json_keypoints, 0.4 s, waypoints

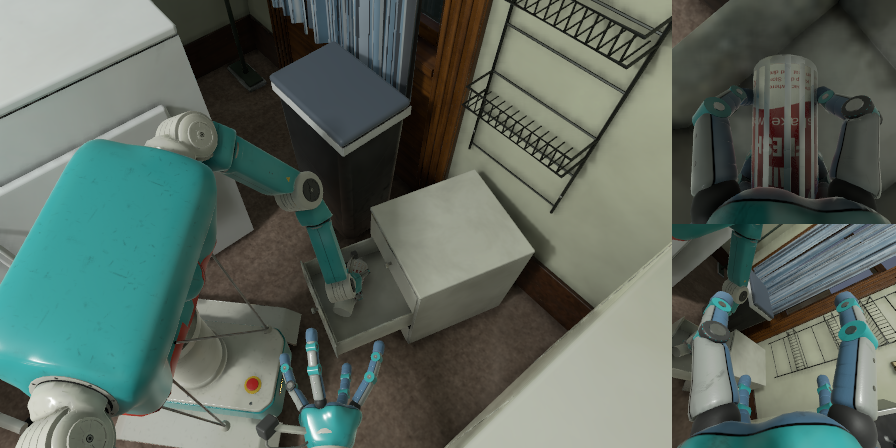R 436 -118 702, -13 99 -7, 95 14 29, 126, tips 0 -73 123, 72 0 123, 0 72 123, -72 0 123. L 412 303 48, 8 51 -85, 81 46 36, 72, tips 0 49 123, 46 0 123, 0 -36 122, -38 0 122. Camera 500 -302 1369, -11 52 -85, 99 13 -5
{"right": {"points": [451.9, -236.4, 710.7, 367.4, -128.2, 680.9, 505.5, -107.2, 723.8], "thumb": [0.0, -72.5, 123.2], "index": [72.4, 0.0, 123.3], "middle": [0.0, 72.4, 123.3], "ring": [-72.4, 0.0, 123.3]}, "left": {"points": [401.6, 241.9, 150.9, 449.0, 324.7, 64.9, 374.6, 282.3, 32.0], "thumb": [0.0, 49.2, 122.9], "index": [46.0, 0.0, 122.9], "middle": [0.0, -35.9, 122.2], "ring": [-38.0, 0.0, 122.2]}}

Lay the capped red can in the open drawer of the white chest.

{"right": {"points": [451.8, -236.5, 710.7, 367.3, -128.3, 681.0, 505.3, -107.3, 724.0]}, "left": {"points": [400.9, 241.8, 126.4, 442.8, 321.0, 37.7, 380.2, 285.2, 9.9], "thumb": [0.0, 14.2, 112.9], "index": [-6.0, -2.0, 97.9], "middle": [4.0, 7.1, 99.2], "ring": [3.0, -2.0, 103.2]}}
